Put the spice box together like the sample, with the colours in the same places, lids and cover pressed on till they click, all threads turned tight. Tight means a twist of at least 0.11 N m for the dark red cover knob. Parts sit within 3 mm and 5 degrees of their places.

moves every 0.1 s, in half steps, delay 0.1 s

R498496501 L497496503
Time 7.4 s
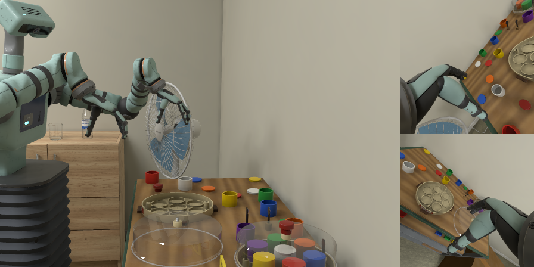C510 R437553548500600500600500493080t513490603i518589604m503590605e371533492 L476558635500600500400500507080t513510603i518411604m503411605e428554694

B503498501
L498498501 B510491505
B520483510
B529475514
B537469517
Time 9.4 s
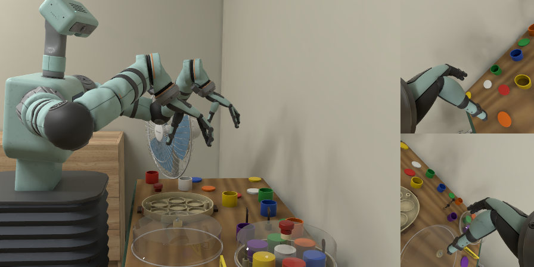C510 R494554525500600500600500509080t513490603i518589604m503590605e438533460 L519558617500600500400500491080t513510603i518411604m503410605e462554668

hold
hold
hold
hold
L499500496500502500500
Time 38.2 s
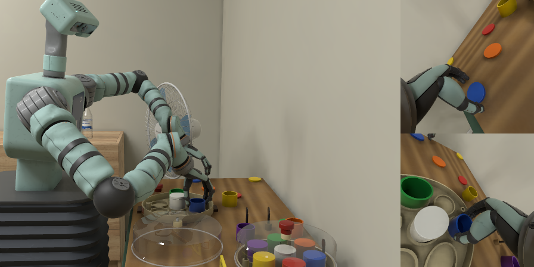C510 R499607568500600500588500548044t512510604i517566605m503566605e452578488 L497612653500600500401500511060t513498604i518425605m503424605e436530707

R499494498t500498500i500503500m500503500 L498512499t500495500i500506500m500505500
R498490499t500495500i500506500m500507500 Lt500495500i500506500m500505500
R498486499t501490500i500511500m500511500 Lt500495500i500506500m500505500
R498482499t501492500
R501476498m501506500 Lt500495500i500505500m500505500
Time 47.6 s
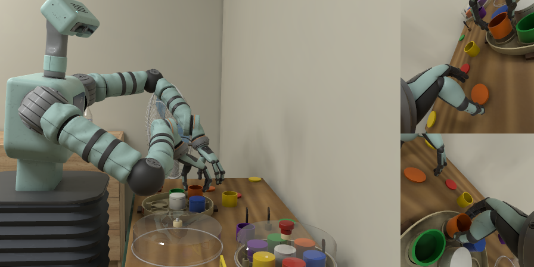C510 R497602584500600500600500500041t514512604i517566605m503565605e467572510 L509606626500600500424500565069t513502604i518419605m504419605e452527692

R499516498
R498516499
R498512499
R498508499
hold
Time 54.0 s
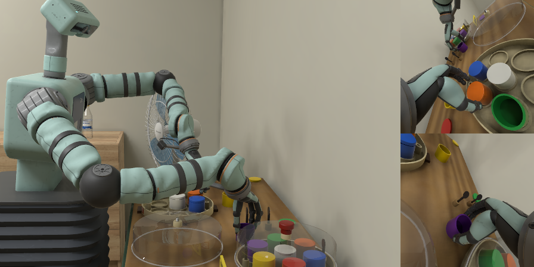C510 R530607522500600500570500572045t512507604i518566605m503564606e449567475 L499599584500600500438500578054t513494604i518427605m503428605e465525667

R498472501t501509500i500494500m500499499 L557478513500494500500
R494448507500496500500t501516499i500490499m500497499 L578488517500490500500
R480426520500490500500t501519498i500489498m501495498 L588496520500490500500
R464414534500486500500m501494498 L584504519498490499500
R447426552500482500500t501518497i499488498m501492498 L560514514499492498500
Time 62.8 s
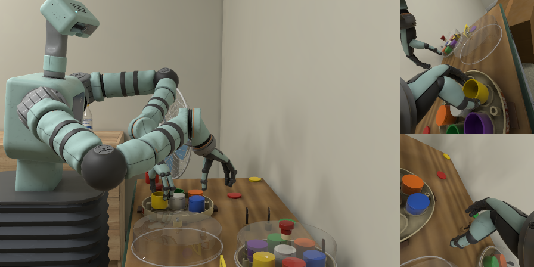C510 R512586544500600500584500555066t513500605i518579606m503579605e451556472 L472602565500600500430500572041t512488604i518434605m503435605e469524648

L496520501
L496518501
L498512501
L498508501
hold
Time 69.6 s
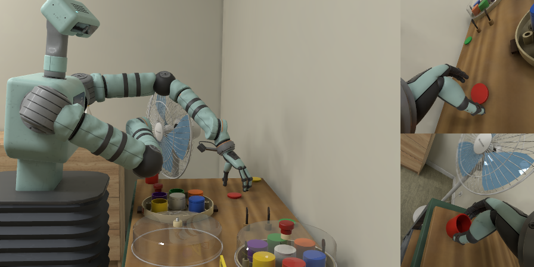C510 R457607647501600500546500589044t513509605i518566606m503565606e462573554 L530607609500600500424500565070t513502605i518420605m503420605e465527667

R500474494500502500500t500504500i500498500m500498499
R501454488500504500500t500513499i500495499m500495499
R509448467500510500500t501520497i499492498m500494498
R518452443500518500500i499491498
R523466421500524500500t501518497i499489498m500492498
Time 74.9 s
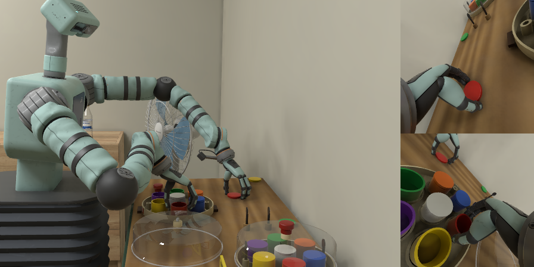C510 R486606559500600500600500500052t513505605i518570605m503569605e455571485 L530614608500600500424500565053t513494605i518429605m503428605e466532666

R500480500t499501500 Lt500496500i500505500
R500476500 Lt500496500i500505500m500505500
R502466494500502500500 Lt500495500m500505500
R507456483500504500500t500501500 Li500505500m500505500
R517458461500508500500 Lm500505500
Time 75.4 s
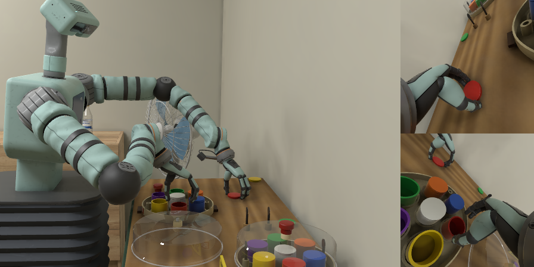C510 R487598557500600500600500498054t513505605i518573605m503572605e457566483 L530614608500600500424500565047t512492605i518431605m503434605e466532665

R525468436500514500500 L495498503t500495500i500505500m500505500
R530476419500518500500 L494480500
R530480411500520500500 L489456493t500501500i500505500m501500500
R527478408499522498500 L475440477500504500500t500495500i500502500m501501500e497448495
R524478405499522498500 L458436457500506500500t501489499i500505499m500502499e497440487
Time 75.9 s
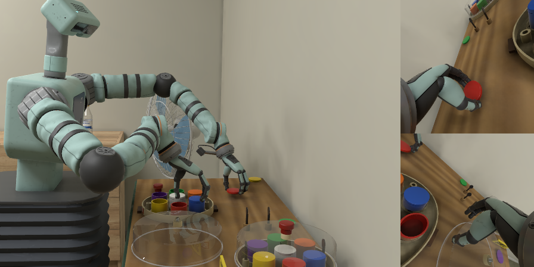C510 R495593537499600501599501483054t513506605i518573605m503572605e449557471 L529608606500600500424500565044t512492605i518435606m503436605e466528666

R522480404500524500500 L445444442500506500500t501483498i500507499m500504499e498444477
R520480404500526500500 L435460433499508502500m500505499e498450468
R515480405498526499500 L430474427499510502500t501485498i500509499m500506499e502466461
R513482404498526499500 L429484425500510500500
R510482403498526499500 L431488425500510500500
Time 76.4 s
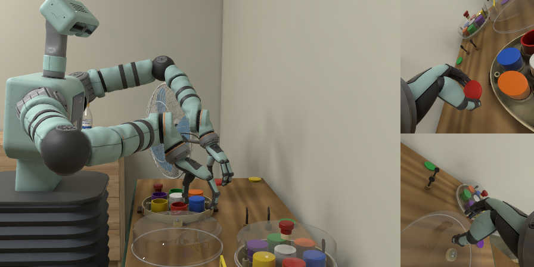C510 R501588510500600501592500460054t513506605i518573605m503572605e436544459 L513597588500600501429500571041t513489604i518435605m503436605e465513659

R505482404498526499500 L429490425499510502500
R501490405498524499500 L429492425498508501500
R499504404500524500500 L430496427498508499500
R495524410500524500500 L432500430500508500500
R495542420498522499500 L439506436500508500500
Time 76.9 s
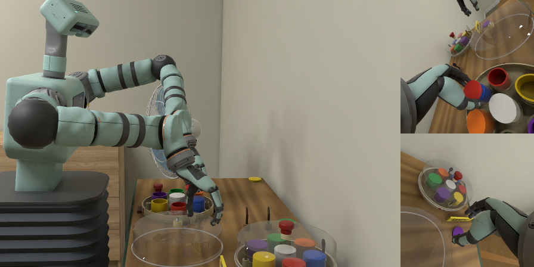C510 R502588480500600501578501438054t513506605i518573605m503572605e422530454 L492596565500600500436500577041t513489604i518435605m503436605e467513645

R494562438498518499500 L456514455
R494574461498516499500e501556498 L475520477
R496566482498512499500e502558499 L488514491
R497548497498508499500
R495524503
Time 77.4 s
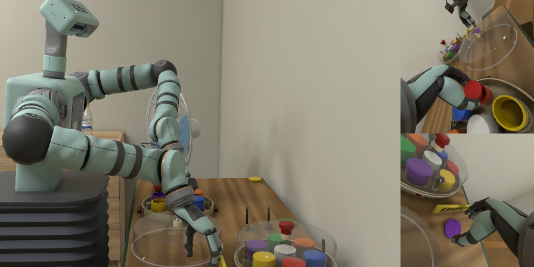C510 R502606469500600500569500428054t513506605i518573605m503573605e421540453 L486600558500600500438500578041t513489604i518435605m503436605e467517640

R497504503501500498500
R498496501
R498494501500500500500
hold
hold
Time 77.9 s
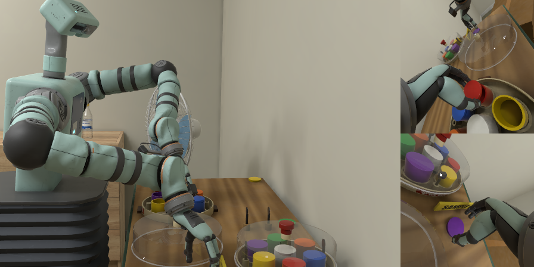C510 R501607470500600500569500428054t513506605i518573605m503573605e421540453 L486600558500600500438500578041t513489604i518435605m503436605e467517640

hold
hold
L497496503
L499498504
L499498504
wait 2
Rt500497500i500503500m500503500 L496504501
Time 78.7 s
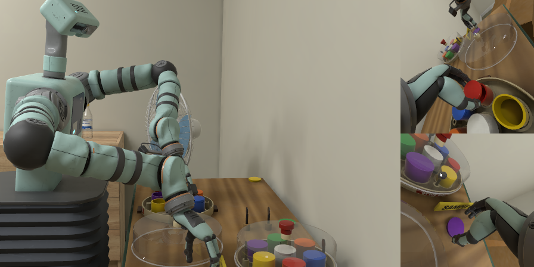C510 R501607470500600500569500428054t513506605i518573605m503573605e421540453 L486600558500600500438500578041t513489604i518435605m503436605e467517640

Rt500492500i500508500m500508500 L494510500
L496514501
L498514501
Rt500498500 L498510501
L498506501
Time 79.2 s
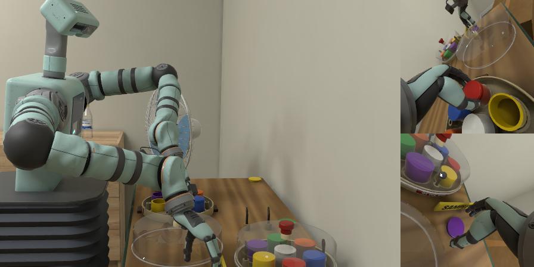C510 R501607470500600500569500428069t513498605i518580605m503580605e421540453 L486603558500600500438500578041t513489604i518435605m503436605e468520640

hold
hold
R500508500t500502500i500497500m500497500 Lt501489499i499507499m501505499
R500518500t500504500i500495500m500495500 L498500501t500496500i500502500m500502500
R498524501t500504500 Lt500501500i500499500m500499500
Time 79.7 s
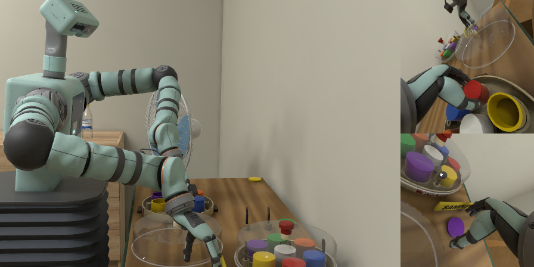C510 R502609469500600500569500428068t513499605i518579605m503579605e421542453 L486604558500600500438500578041t513489605i518435605m503436605e468521640

R498522501t500504500i500495500m500495500 L498498501t500501500i500498500m500498500
R499516502t500504500i500495500m500495500 Lt500502500i500498500m500498500
R499510502t500504500i500495500m500495500 L497494503t500502500i500497500m500497500
R498504501t500504500i500495500m500495500 L497490503t500505500i500494500m500493500
Rt500504500i500495500m500495500 L498486501t500503500
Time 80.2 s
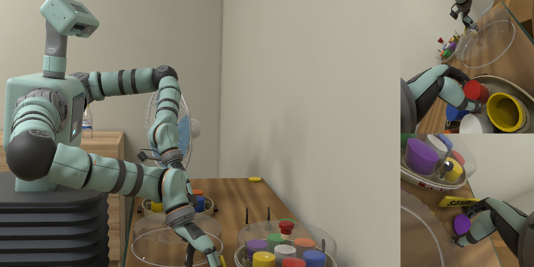C510 R502614469500600500569500428055t513504605i518572605m503573605e422546454 L486604558500600500438500578046t513492605i518432606m503433606e468521640

Rt500504500i500495500 L498482501t500501500
Rt500504500i500495500 L499478504e496480499
Rt500504500i500495500 L508472515500498500500e495472505
Rt500504500i500495500m501495500 L519468530500494500500
Rt500504500i500495500m501495500 L535476555499486502500
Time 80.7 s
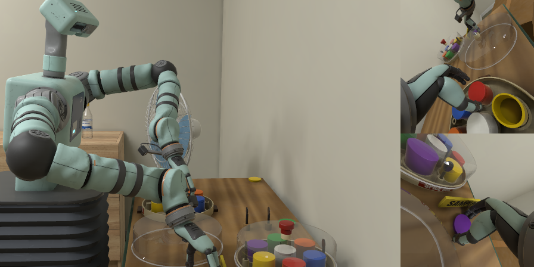C510 R502614469501600500569500428048t513508605i518567605m503570605e422546454 L487598560500600500437500577054t513494605i518427605m503427605e467514643

R495496503t500504500 L548486577500478500500
R497476503500496500500t500504500m500495500 L555494587500474500500
R499450504500490500500t500499500i499500500m500495500 L555498587500470500500
R499430510500478500500m500498500 L553502587500468500500
R499424518500468500500t500505500i500496500 L553504587500466500500e493498535
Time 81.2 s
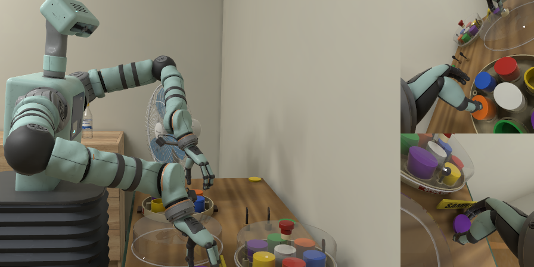C510 R502607470501600500574500432044t513508605i518566606m504565605e420538453 L502596581500600499420500560054t513494605i518427605m503427605e465514659

R502430532500464500500t501513499i500492499m500499499 L554504583501466498500e494502531
R505444543500464500500t501517498i500490498m500497499 L555504581502464499500e495506528
R508468554500464500500t501515498 L553506581502464501500
R509484558500464500500t501515498i500489498m500495499 L551504580500466500500
R506496562502464501500 L549506579500466500500
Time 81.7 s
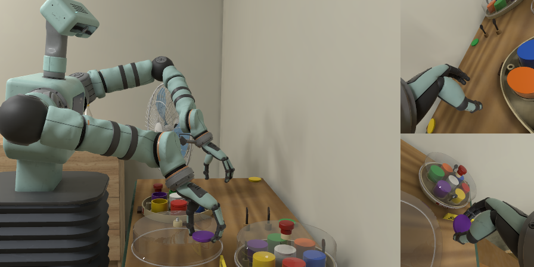C510 R504593481501600500592499461042t513510605i518565605m504565605e420531453 L517598604499600500405499531054t513494605i518427605m503427605e463515667

R503498559502464501500 L551502580501464498500
R501498558500462500500i499489498 L551502580501464498500
R499498556500462500500 L551504580500466500500e501510502
R499498556500464500500 L552504582502466499500
R498498553500464500500 L556504585502466499500
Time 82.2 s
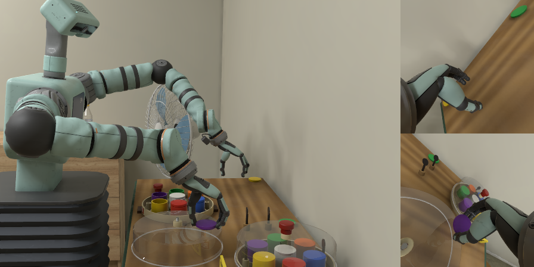C510 R505593495500600500600500493041t513510605i518564605m504565605e422535453 L531600624499600499400499501054t513494605i518427605m503427605e463517670

R496500553502464501500 L555506587500466500500
R496498553502464501500 L556506585501468498500
R494498552501464498500 L554510585501472498500
R492498552501464498500 L549514579501476498500
R490498551500464500500 L538518560501484498500
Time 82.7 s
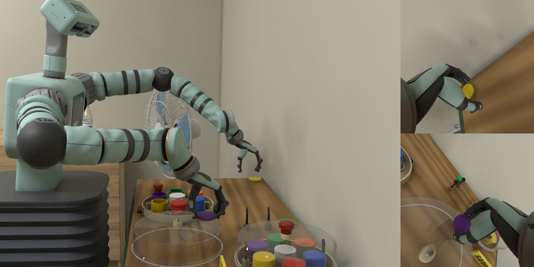C510 R505594510500600500596500527041t513510605i518564605m504565605e426541455 L547603648499600499405499470054t513494605i518427605m503427605e464525670

R491498549500464500500 L523522537502490499500
R491498549502464501500 L510514517
R487498548502464501500
R485498548500462500500
R485498548500464500500 L496496501
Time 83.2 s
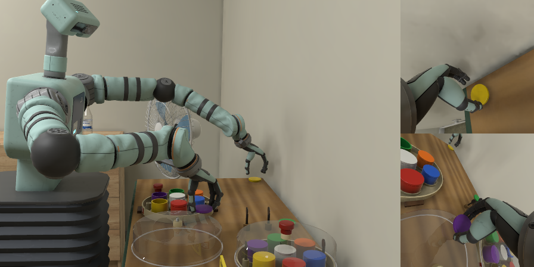C510 R502594525500600500579500562041t513510605i518564605m504565605e433547458 L553607657500600500408500461054t513494605i518427605m503427605e465533668

R485498548500464500500
R485498550500464500500
R483500549500464500500
R481500549502464501500
R479498548500464500500
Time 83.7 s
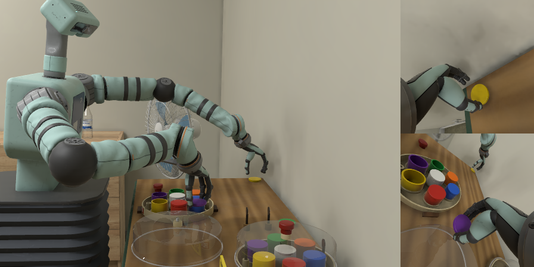C510 R499595537500600500555500583041t513510605i518564605m504565605e439552462 L553607657500600500408500461054t513494605i518427605m503427605e465533668

R477498548500464500500
R477498548500464500500
R475498547500464500500
R472498548499464502500
R473498545499466502500
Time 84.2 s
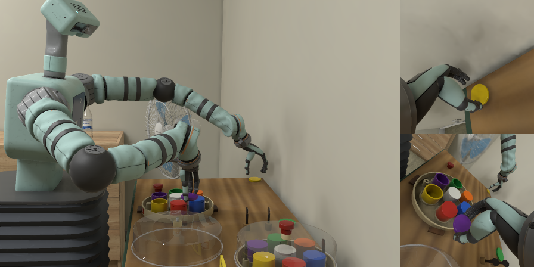C510 R493595550501600500523500597041t513510605i518564605m504565605e446556468 L553607657500600500408500462054t513494605i518427605m503427605e465533668

R482498528502478501500
hold
R498496501500500500500
R498496499
hold
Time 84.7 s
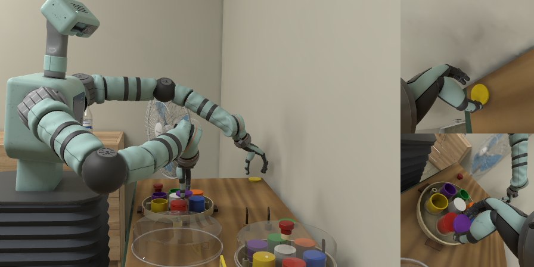C510 R489595557500600500506500600041t513510605i518564605m504565605e451558473 L553607657500600500408500462054t513494605i518427605m503427605e465533668

hold
hold
L496496499
hold
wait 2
R484498521500484500500
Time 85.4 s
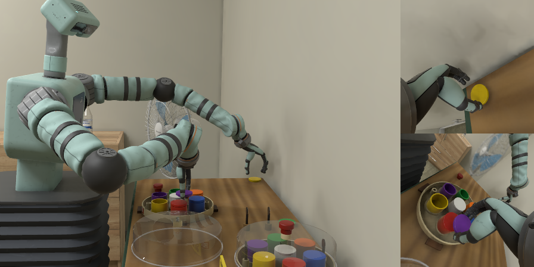C510 R489596556500600500506500600041t513510605i518564605m504565605e451558472 L553607657500600500408500462054t513494605i518427605m503427605e465533668

R472500542500468500500 L496496499498500499500
R465500553500464500500
R461498554500464500500
R459498553501464498500e531520548
R454498554500464500500
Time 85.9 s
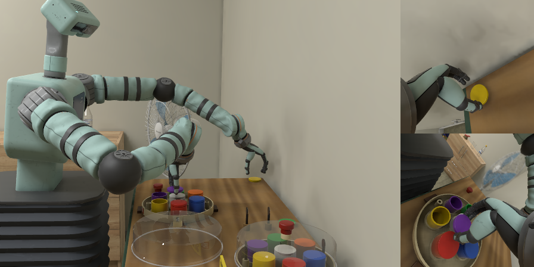C510 R480596570500600500474500596041t513510605i518564605m504565605e458562483 L553607657500600499408500462054t513494605i518427605m503427605e465533668

R450498555500464500500
R451502553500468500500
R463512538500478500500
R480518521500488500500
R492512508
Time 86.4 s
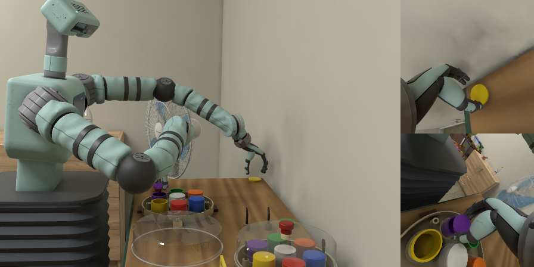C510 R470598581500600499451501587041t513510605i518564605m504565605e464565493 L553607657500600499408500462054t513494605i518427605m503427605e465533668

hold
R499498498502500501500
R498496499
hold
R498498499 Lt500503500i500497500m500497500
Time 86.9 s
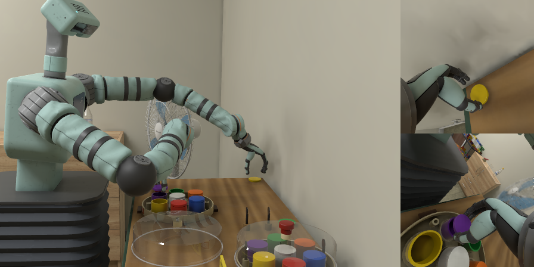C510 R470600582500600500450500587041t513510605i518564605m504565605e464566494 L553607657500600499408500462054t513494605i518427605m503427605e465533668

R497504497 Lt500508500i500492500m500492500
R495510497
R497512497
R496512499
R498510499
